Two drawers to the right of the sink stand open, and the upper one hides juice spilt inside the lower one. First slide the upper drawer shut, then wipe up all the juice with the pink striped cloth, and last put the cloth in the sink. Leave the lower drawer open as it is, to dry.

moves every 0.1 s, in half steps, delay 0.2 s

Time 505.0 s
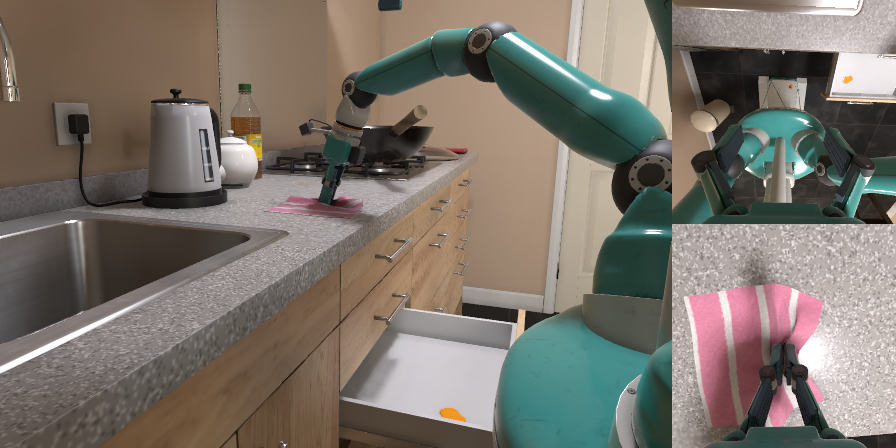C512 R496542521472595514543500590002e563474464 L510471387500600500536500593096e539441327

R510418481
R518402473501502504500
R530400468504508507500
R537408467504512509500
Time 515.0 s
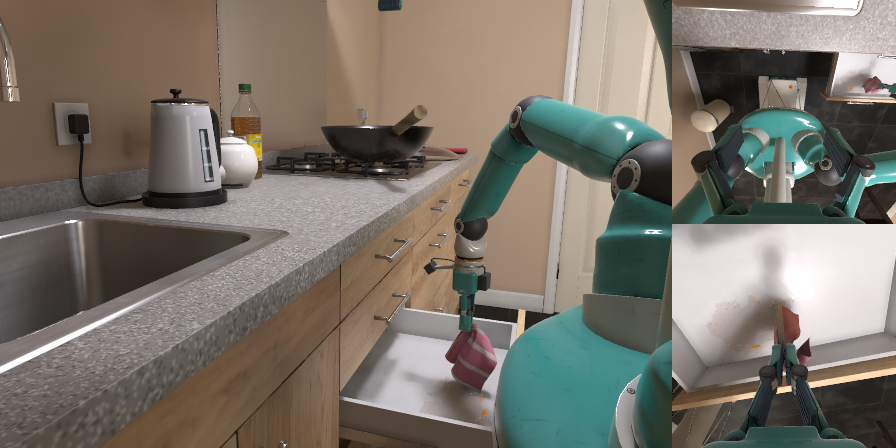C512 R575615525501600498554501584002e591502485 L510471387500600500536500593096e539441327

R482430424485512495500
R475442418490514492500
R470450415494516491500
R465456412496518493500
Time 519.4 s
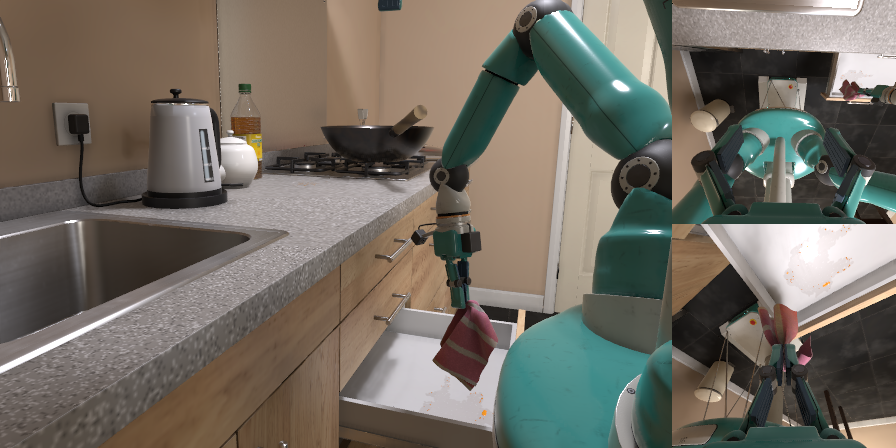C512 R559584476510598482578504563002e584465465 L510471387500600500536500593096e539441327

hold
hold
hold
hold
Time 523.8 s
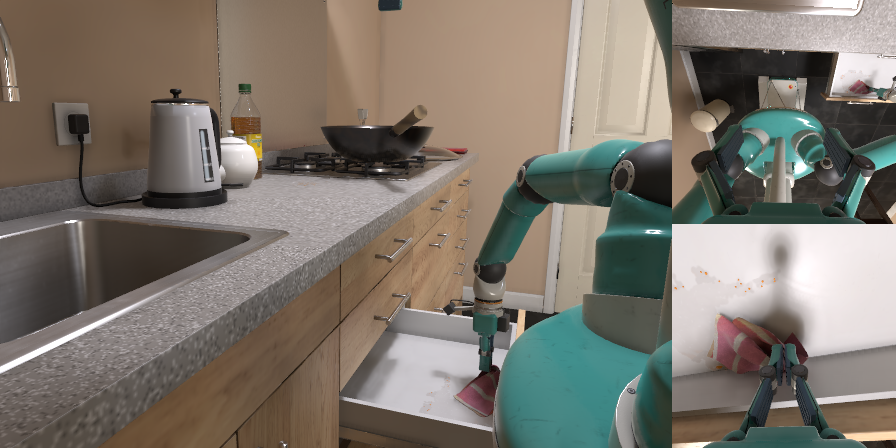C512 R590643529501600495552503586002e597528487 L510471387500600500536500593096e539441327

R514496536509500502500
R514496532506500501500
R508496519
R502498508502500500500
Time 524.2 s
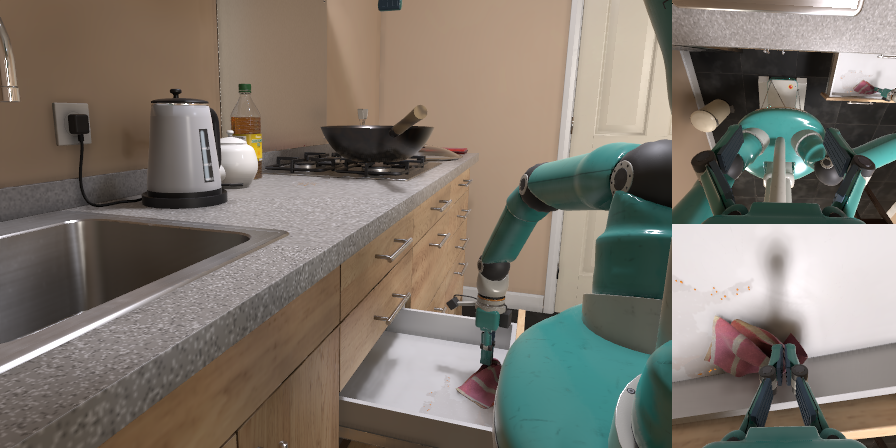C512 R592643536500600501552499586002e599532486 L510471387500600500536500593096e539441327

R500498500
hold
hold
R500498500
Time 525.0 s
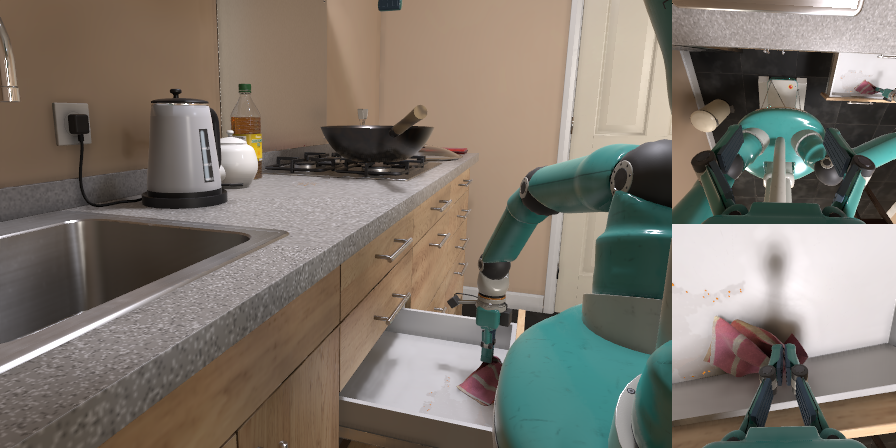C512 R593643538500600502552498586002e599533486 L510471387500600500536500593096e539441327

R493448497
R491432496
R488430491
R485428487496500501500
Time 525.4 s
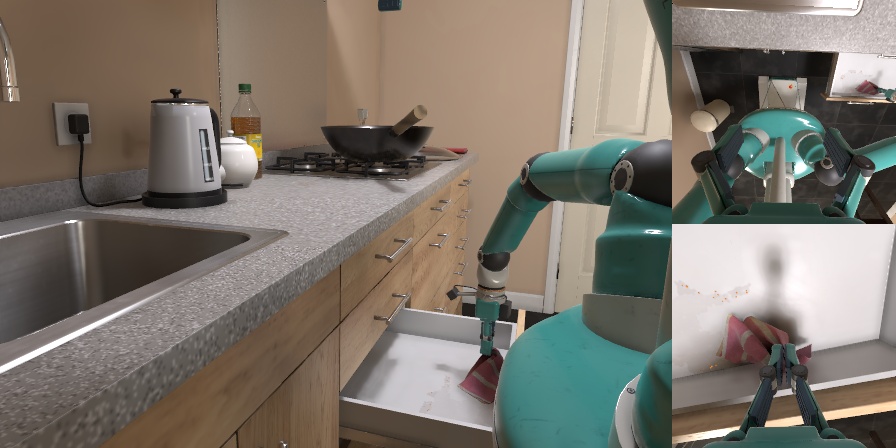C512 R592636538500600503552498585002e599527487 L510471387500600500536500593096e539441327

R479424480492502500500
R470416470487506497500
R462410460485508495500
R457412448483510496500
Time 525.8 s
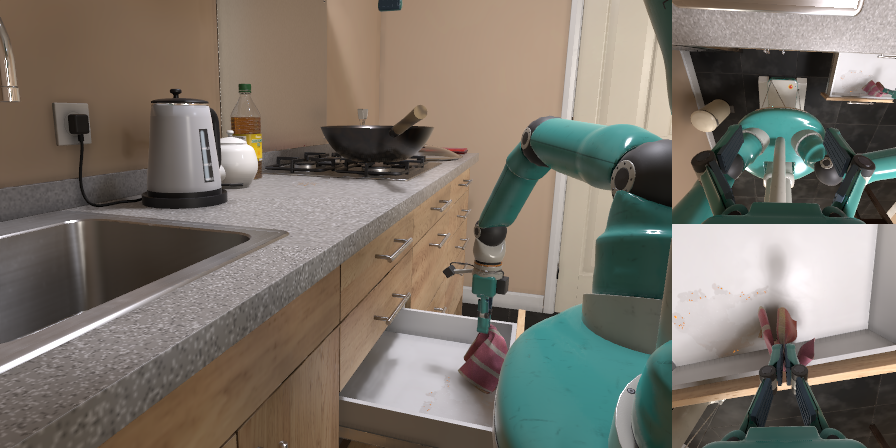C512 R587617533501600498554501584002e597506486 L510471387500600500536500593096e539441327

R457420438481510496500
R458432426487512497500
R458442415493514496500
R458454409496516493500
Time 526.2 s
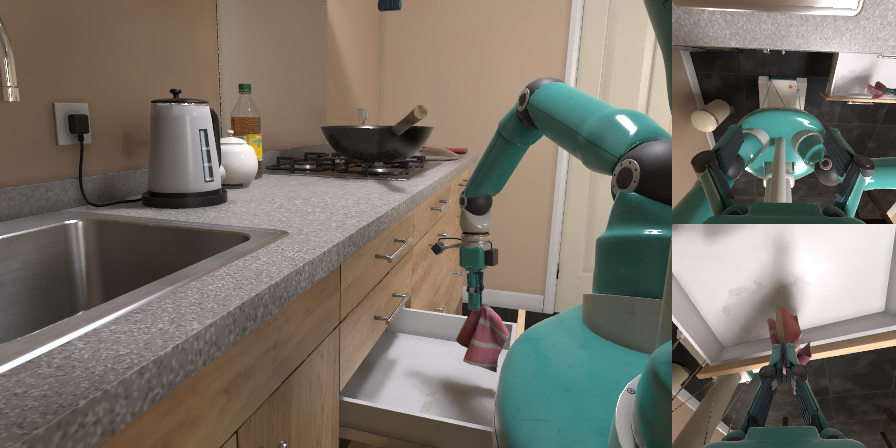C512 R579602522503599488559508580002e594494483 L510471387500600500536500593096e539441327

R459462405496516493500
R461466402496514493500
R463466402496514493500
R461466402497514495500
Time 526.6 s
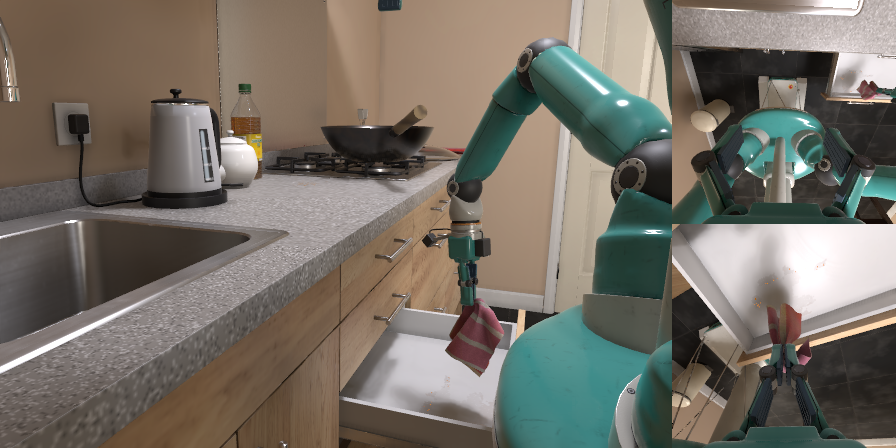C512 R570593502506599485568506573002e590479476 L510471387500600500536500593096e539441327

R462466406497514495500
R469472421497512495500
R478478439497510497500
R488488468498506499500
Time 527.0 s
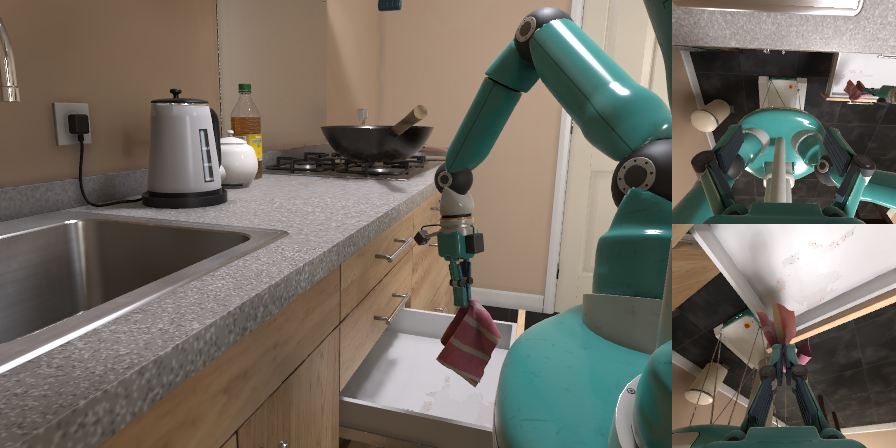C512 R561586482510598483575504565002e585468468 L510471387500600500536500593096e539441327

R496496491
hold
hold
hold
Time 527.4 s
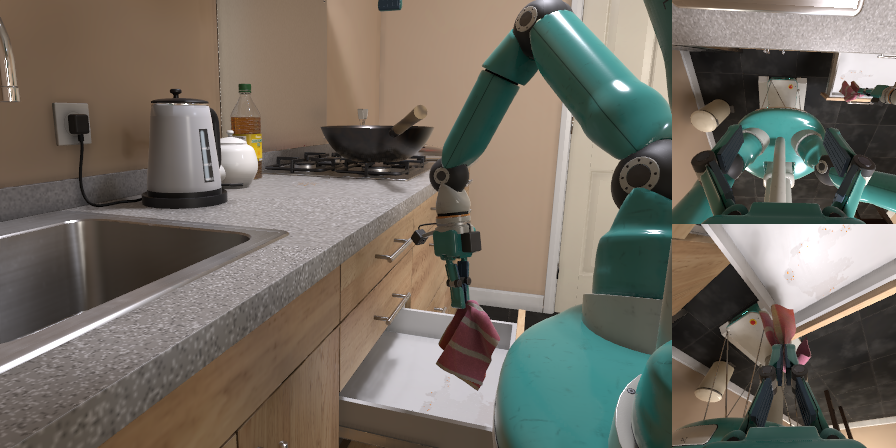C512 R559584476510598482578504563002e584465465 L510471387500600500536500593096e539441327

hold
hold
hold
hold
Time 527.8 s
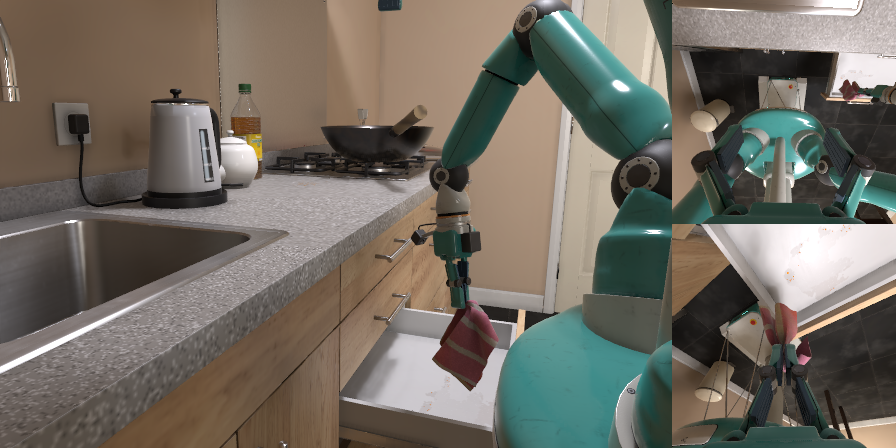C512 R559584476510598482578504563002e584465465 L510471387500600500536500593096e539441327

hold
R485518508502492501500
R471542515505484505500
R458562522508476508500
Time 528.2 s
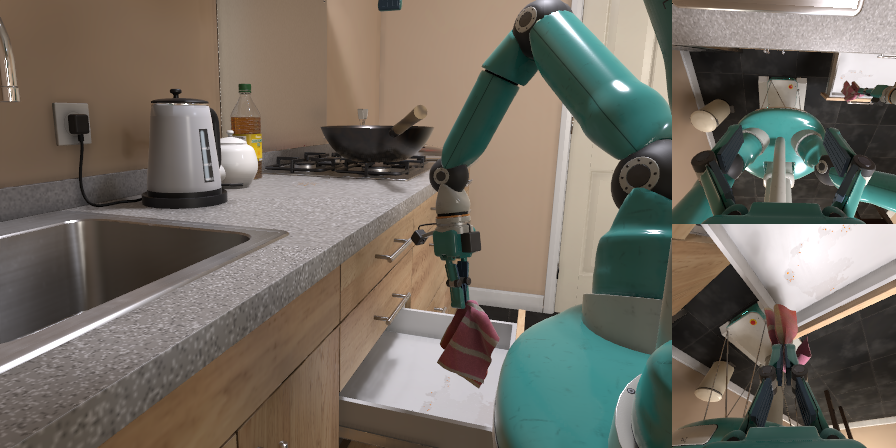C512 R559584476510598482577504563002e584465465 L510471387500600500536500593096e539441327

R451570526511472510500
R449574526511472510500
R451572526511472510500
R463562519510478508500
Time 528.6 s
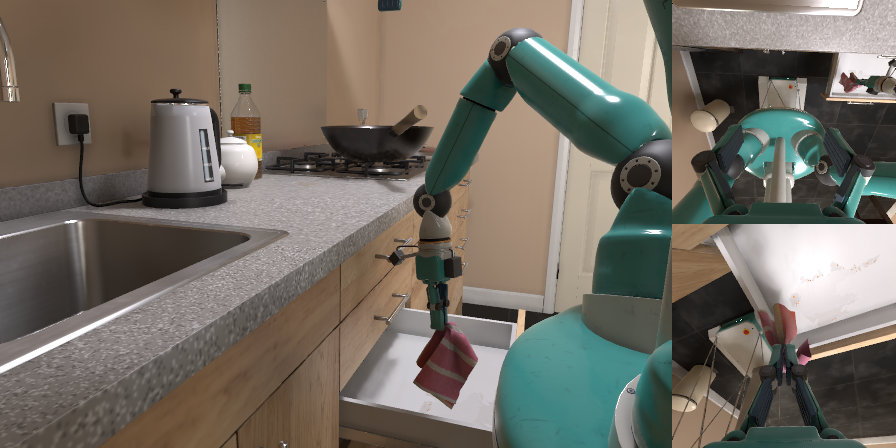C512 R549599481507599489564504577002e576475471 L510471387500600500536500593096e539441327

R476550514508484506500
R488540509
R497536507
R504534507
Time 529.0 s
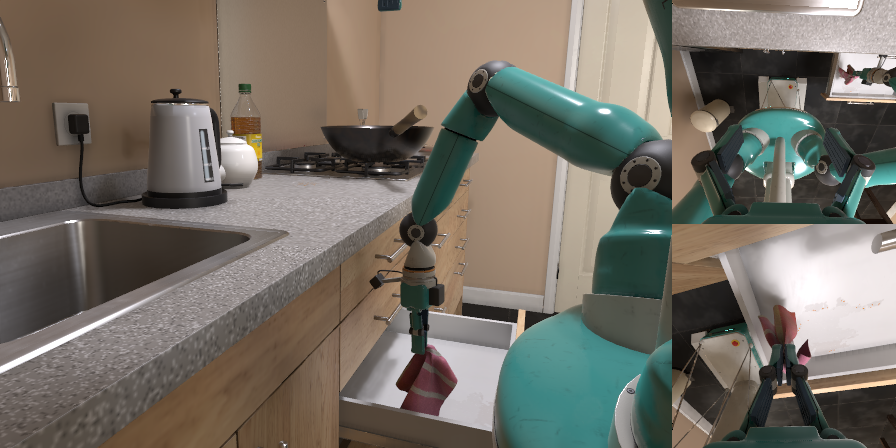C512 R542612485504600496552502585002e569488475 L510471387500600500536500593096e539441327

R506532509
R509530510
R513528511
R516524515500500502500
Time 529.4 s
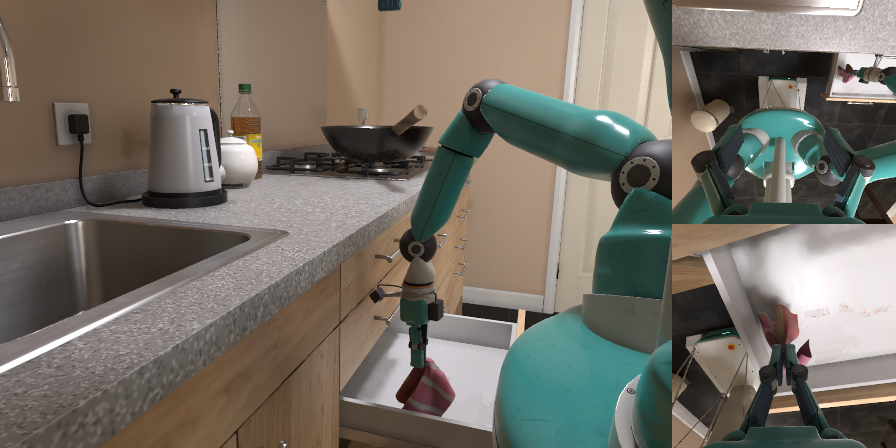C512 R542620487503600496552502585002e567495477 L510471387500600500536500593096e539441327

R518522516
R518522516
R516522517
R519522518
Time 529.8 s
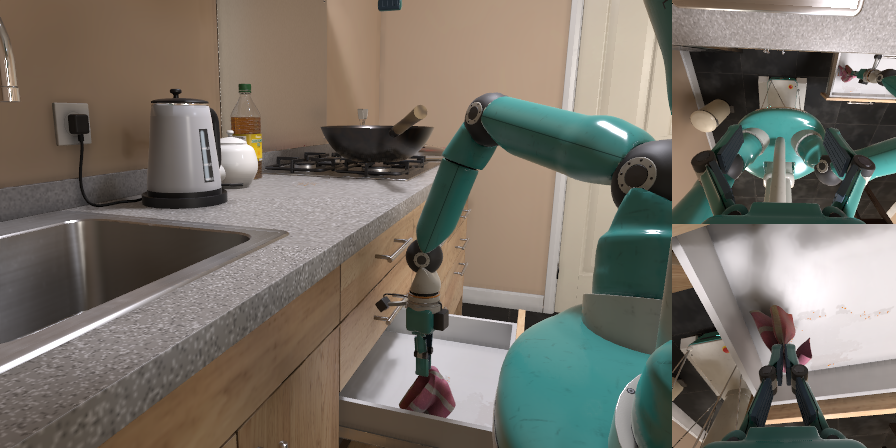C512 R546626490503600496552502585002e569501479 L510471387500600500536500593096e539441327

R519522518502500501500
R518522516
R518522516
R518524516
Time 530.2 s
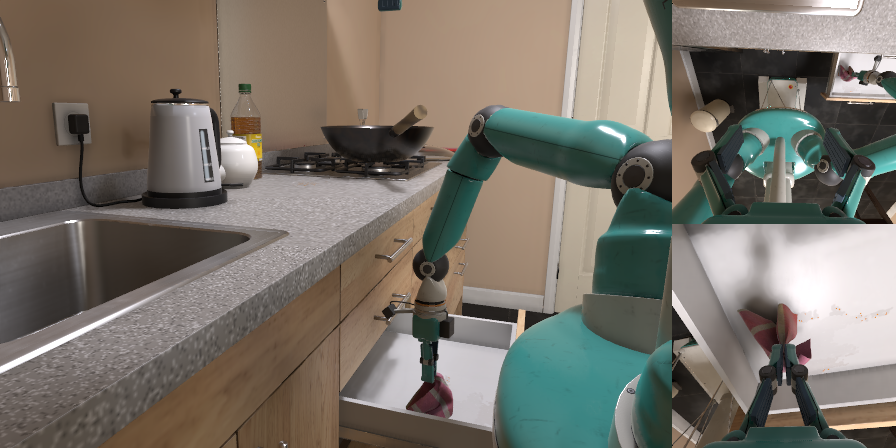C512 R550632494502600496552502585002e572506481 L510471387500600500536500593096e539441327

R519522518
R518522516
R517522519
R516522517
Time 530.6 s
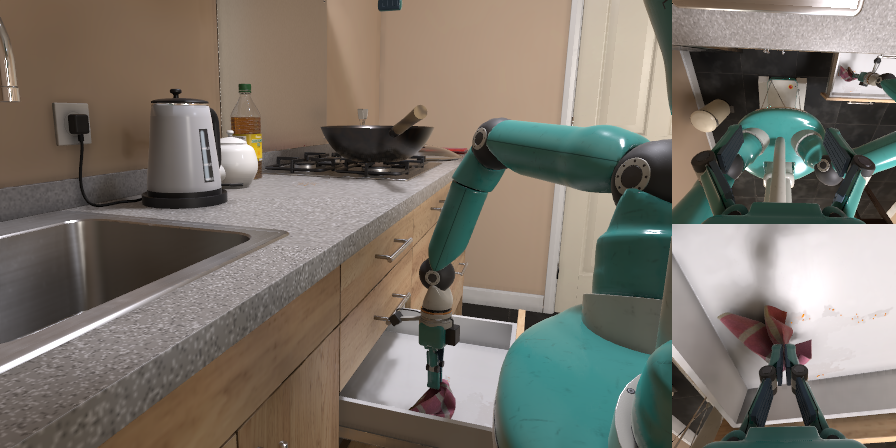C512 R554637497502600496552502585002e574512483 L510471387500600500536500593096e539441327

R519522518502498501500
R519520520
R518516523
R517510527502500501500
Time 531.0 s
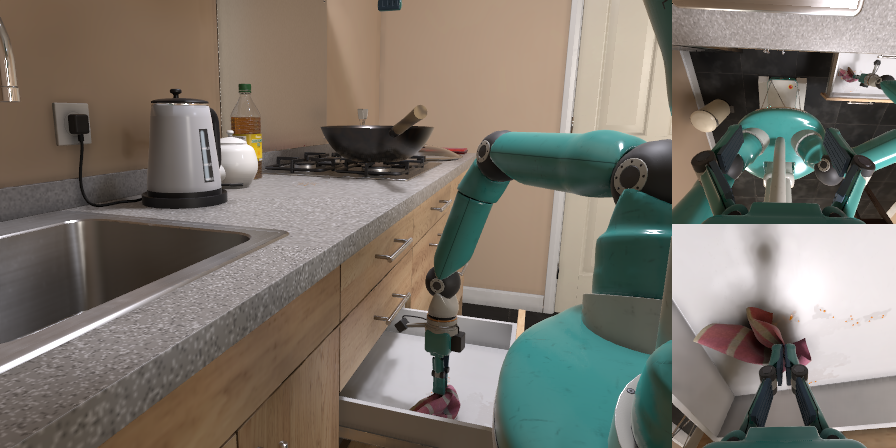C512 R558643501501600497551502586002e577517484 L510471387500600500536500593096e539441327

R515506531507500503500
R514500536509500502500
R514498536506500501500
R512496536506500501500
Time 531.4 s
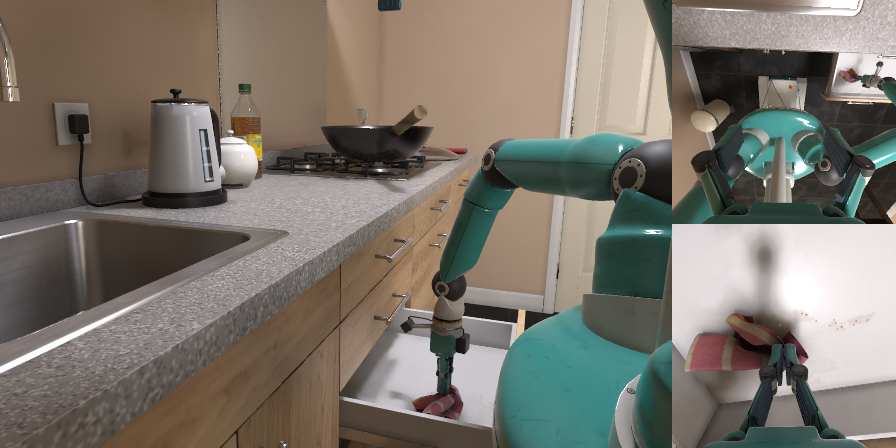C512 R561645508500600500551500586002e580521485 L510471387500600500536500593096e539441327

R514496536507500503500
R514496536507500503500
R514498536507500503500
R512498534506500501500
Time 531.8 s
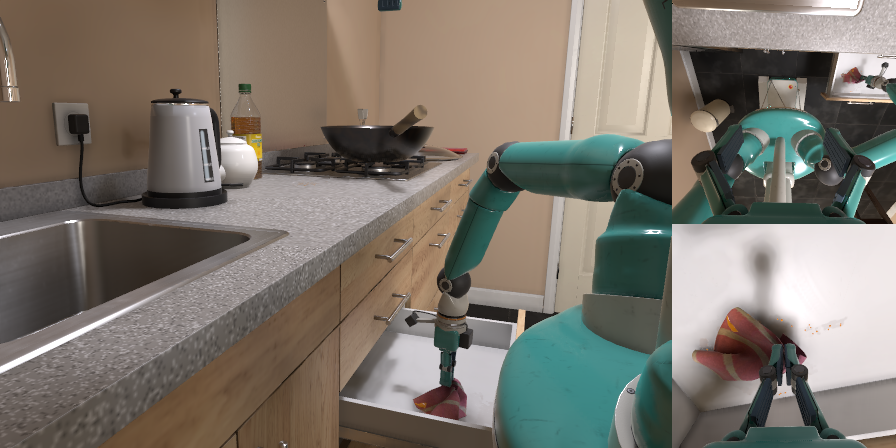C512 R564645516499600505552496586002e582522485 L510471387500600500536500593096e539441327

R512496536507500503500
R514496536507500503500
R514496532506500501500
R506496519
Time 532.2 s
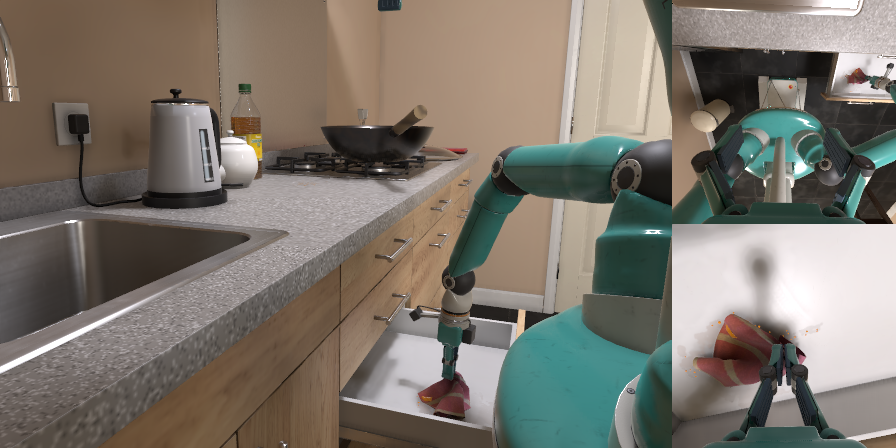C512 R567645523497600509552493585002e585524486 L510471387500600500536500593096e539441327

hold
hold
hold
hold
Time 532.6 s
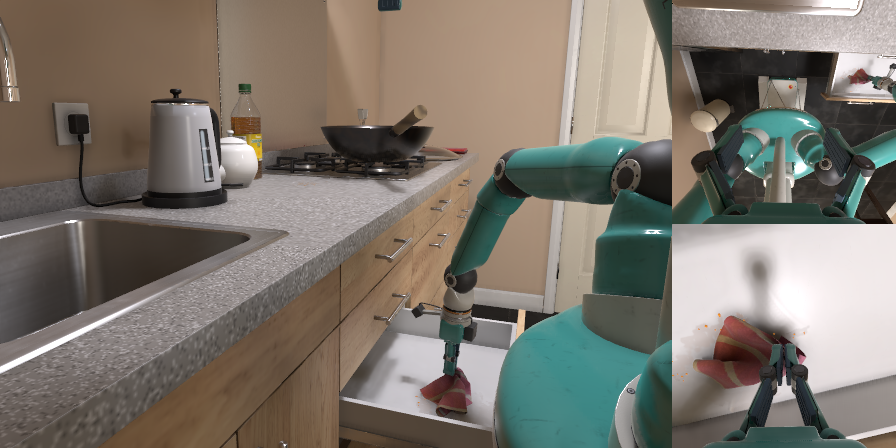C512 R568645527498599511552491585002e586525486 L510471387500600500536500593096e539441327

hold
hold
hold
R498474499
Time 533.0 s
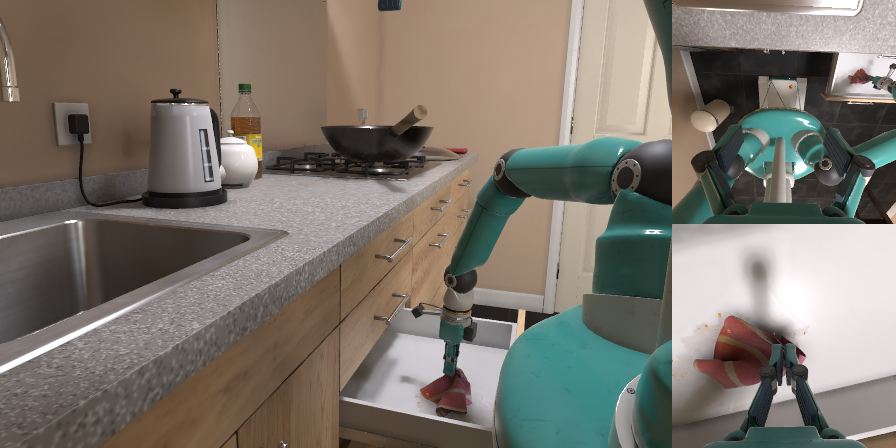C512 R568645527498599511552491585002e586525486 L510471387500600500536500593096e539441327

R495450497
R495434495
R494430491
R495430487498500500500
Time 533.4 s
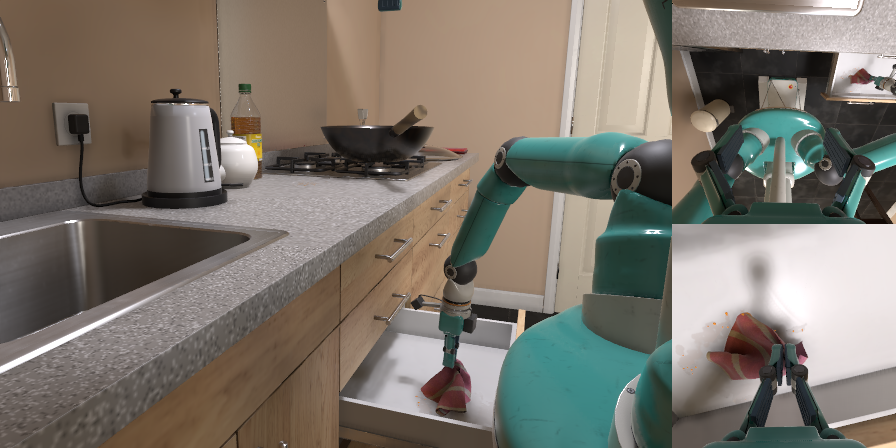C512 R567638526498599512552491585002e586520486 L510471387500600500536500593096e539441327

R501430479496502499500
R506422466487504497500
R511414450478506495500
R512414438474508494500
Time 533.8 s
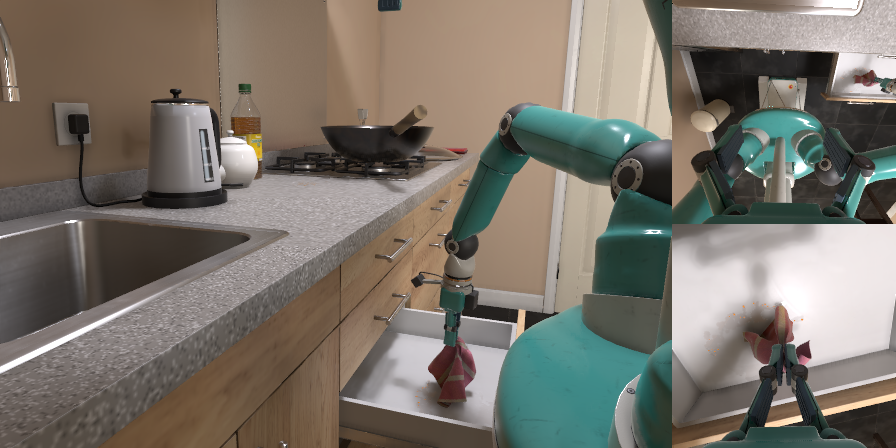C512 R567623523498600510552493585002e587505485 L510471387500600500536500593096e539441327

R512418429474510494500
R505424423478512493500
R495428417482516492500
R482436414488520491500
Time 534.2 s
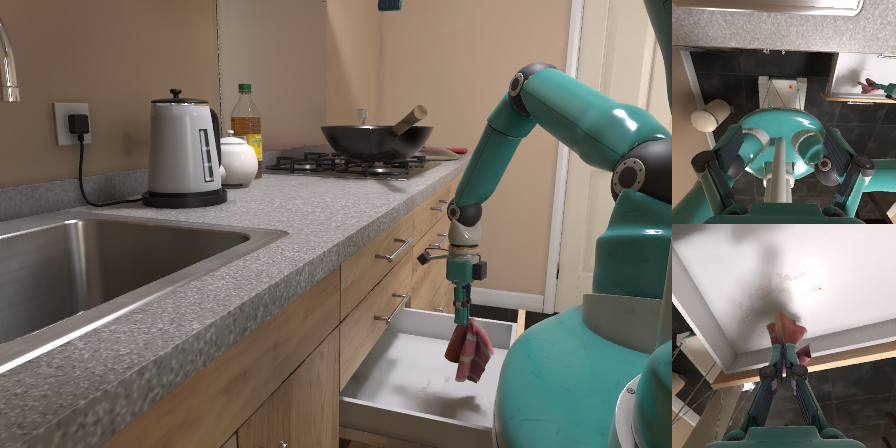C512 R569605509502600493558504581002e589488480 L510471387500600500536500593096e539441327

R471442412492522492500
R467448411496522491500
R466452414496520491500
R471460427496518493500
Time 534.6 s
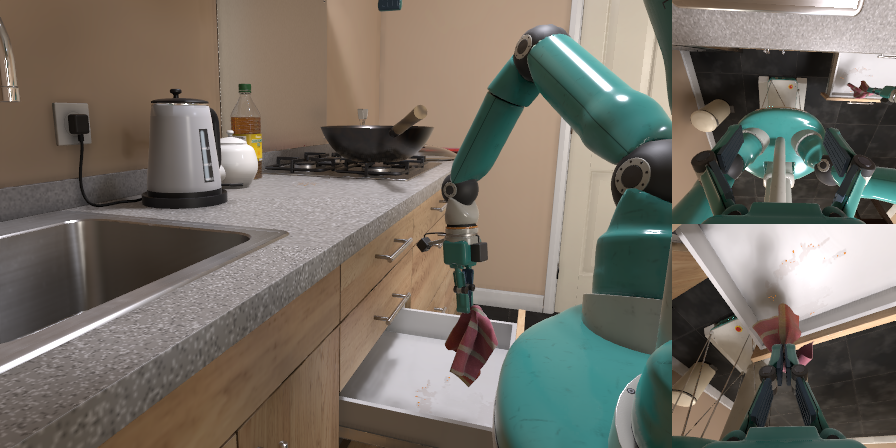C512 R565591490507599485570506571002e587474473 L510471387500600500536500593096e539441327

R479470445497514495500
R489484472
R496494491
hold
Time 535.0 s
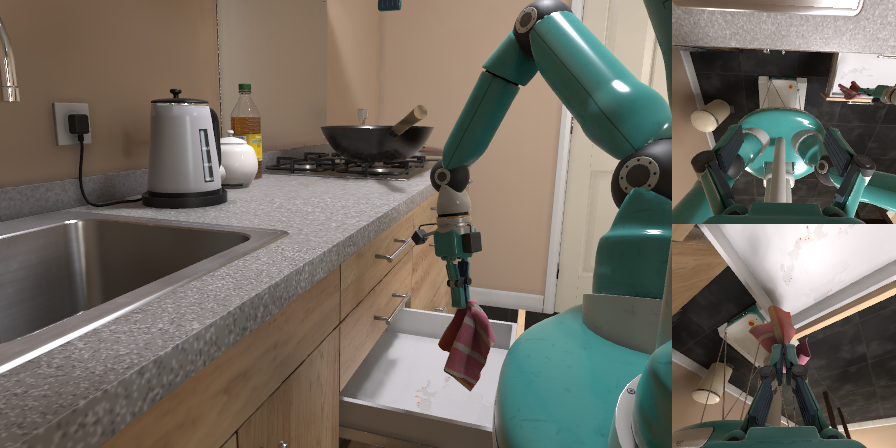C512 R559584476510598483578503563002e584465466 L510471387500600500536500593096e539441327

hold
hold
hold
hold
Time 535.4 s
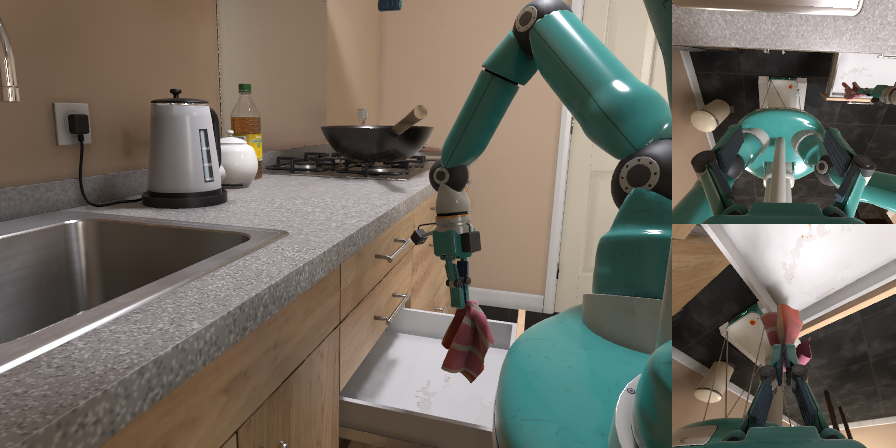C512 R559584476510598482578503563002e584465465 L510471387500600500536500593096e539441327

hold
hold
hold
hold
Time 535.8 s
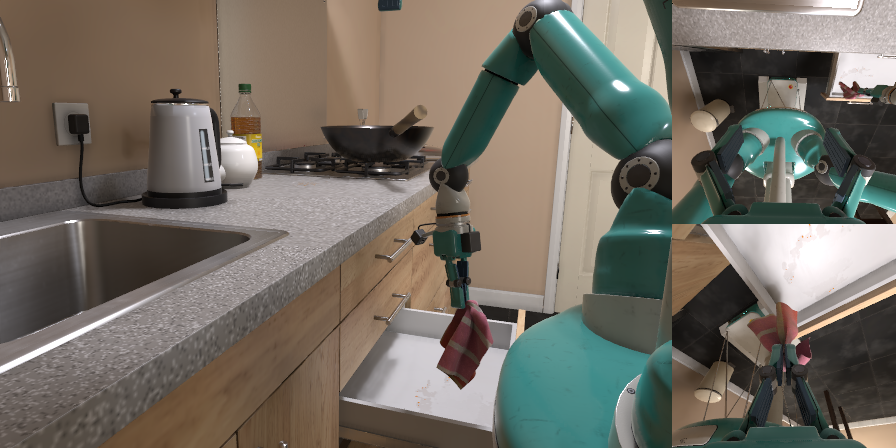C512 R559584476510598482578503563002e584465465 L510471387500600500536500593096e539441327

hold
hold
hold
hold
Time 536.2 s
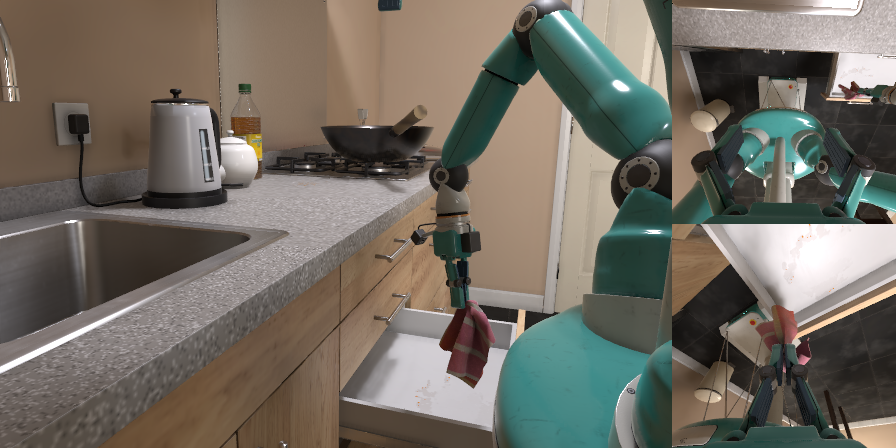C512 R559584476510598482578503563002e584465465 L510471387500600500536500593096e539441327

hold
hold
hold
hold
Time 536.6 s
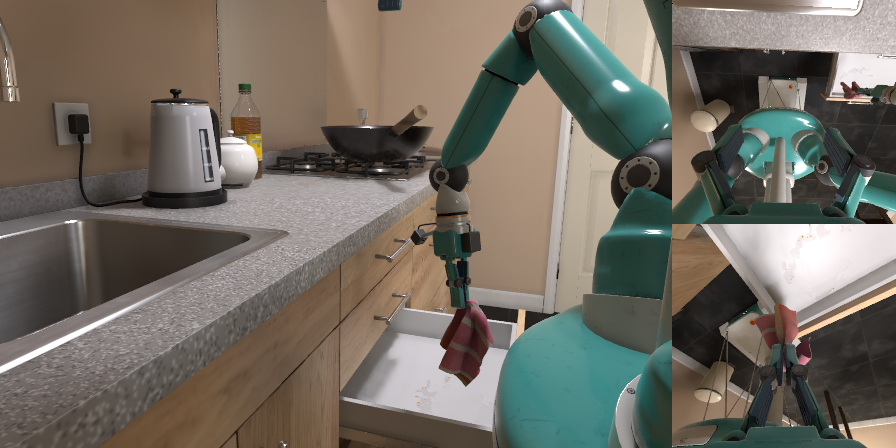C512 R559584476510598482578503563002e584465465 L510471387500600500536500593096e539441327

hold
hold
hold
hold
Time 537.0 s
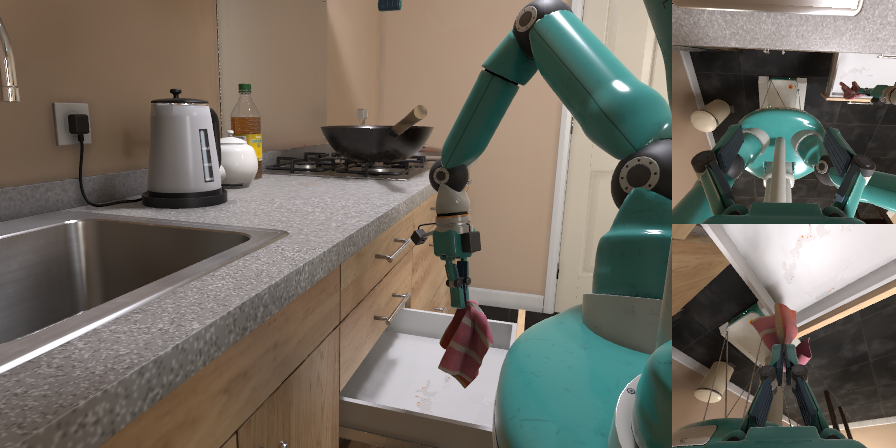C512 R559584476510598482578503563002e584465465 L510471387500600500536500593096e539441327

hold
hold
hold
hold
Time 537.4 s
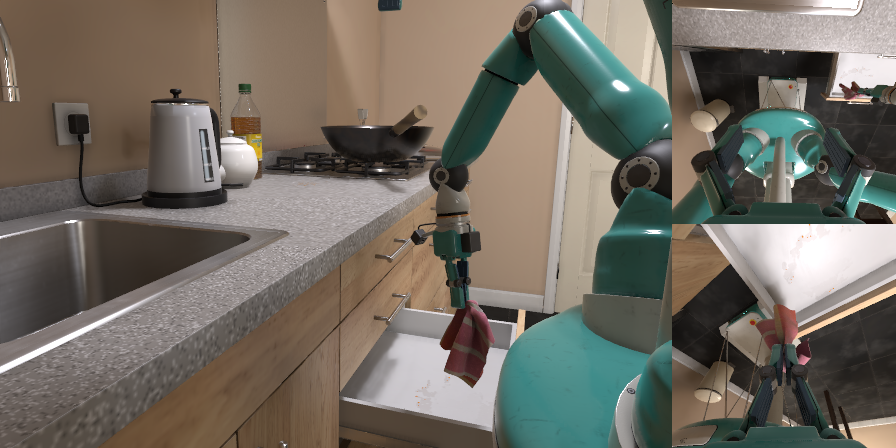C512 R559584476510598482578503563002e584465465 L510471387500600500536500593096e539441327

hold
hold
hold
hold
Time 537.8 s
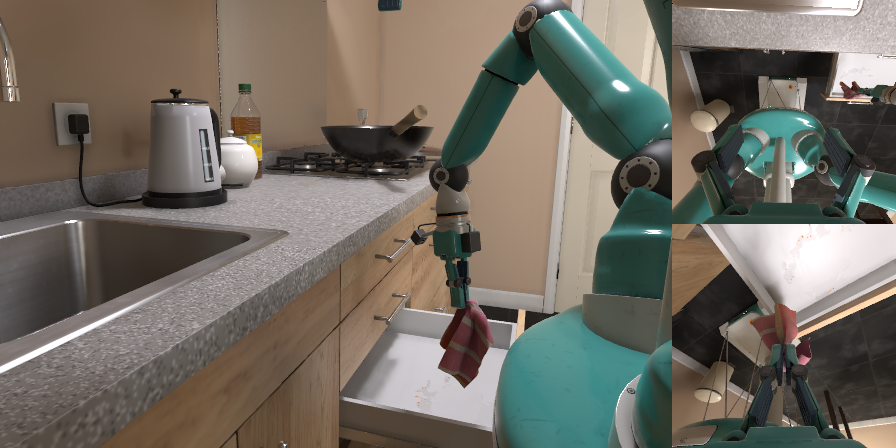C512 R559584476510598482578503563002e584465465 L510471387500600500536500593096e539441327

hold
hold
hold
hold
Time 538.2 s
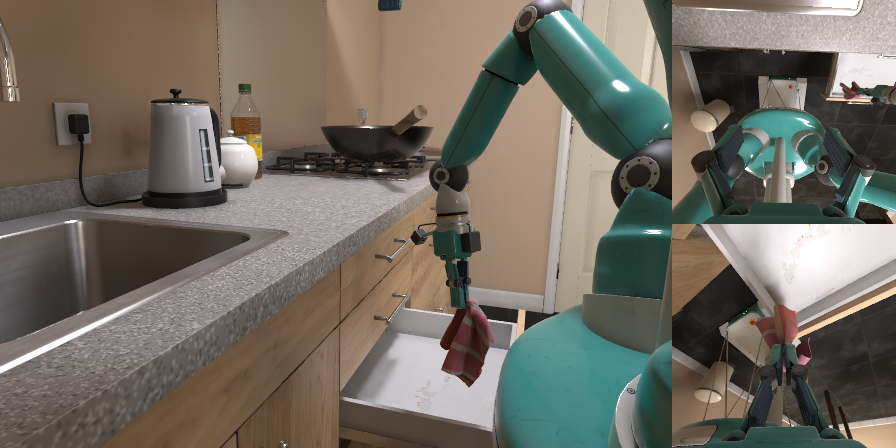C512 R559584476510598482578503563002e584465465 L510471387500600500536500593096e539441327

hold
hold
hold
hold
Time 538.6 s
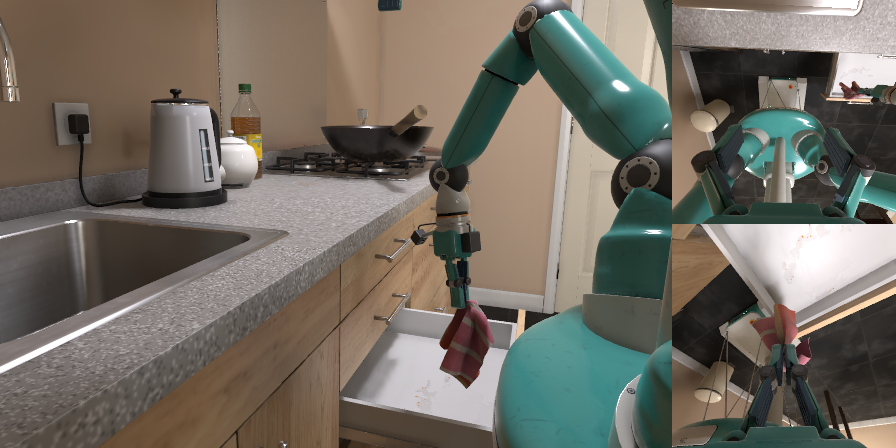C512 R559584476510598482578503563002e584465465 L510471387500600500536500593096e539441327

hold
hold
hold
hold
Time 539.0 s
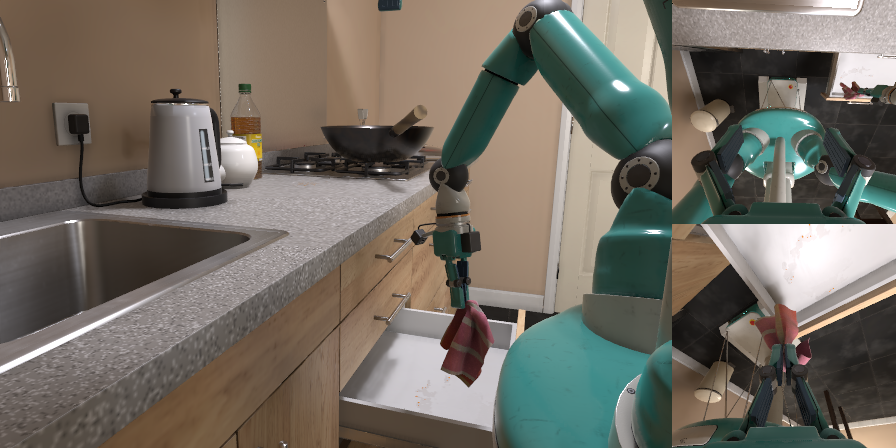C512 R559584476510598482578503563002e584465465 L510471387500600500536500593096e539441327

hold
hold
hold
hold
